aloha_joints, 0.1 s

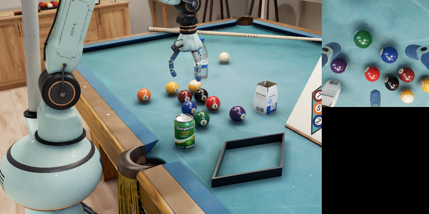R joints 3 9 103 0 60 -92, 437 -22 218, 1 -1 -100, 2 100 -1, 100, tips 0 -62 147, 48 28 147, -48 28 147. Torso joints 269. Base. Camera -173 -1098 664, 37 83 -42, 90 -43 -6
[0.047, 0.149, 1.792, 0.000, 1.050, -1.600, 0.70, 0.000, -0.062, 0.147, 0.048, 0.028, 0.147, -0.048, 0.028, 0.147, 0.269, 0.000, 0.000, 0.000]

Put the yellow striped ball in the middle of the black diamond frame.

[-0.046, 0.228, 1.715, -0.009, 1.043, -1.486, 0.61, 0.000, -0.054, 0.147, 0.044, 0.025, 0.147, -0.044, 0.025, 0.147, 0.269, 0.000, 0.000, 0.000]
